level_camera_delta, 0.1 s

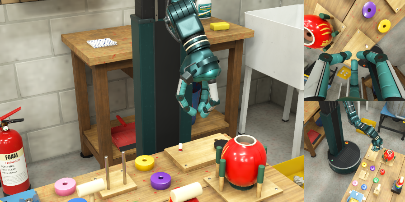R 111 443 906, 0 100 -1, -57 1 82, 14, tips 0 -17 150, 13 7 150, -13 7 149. Base. Camera 604, -1 42 91, 100 2 0

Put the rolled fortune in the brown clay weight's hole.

R469532530501500500496t500496502i505503503m495503503 B500500500
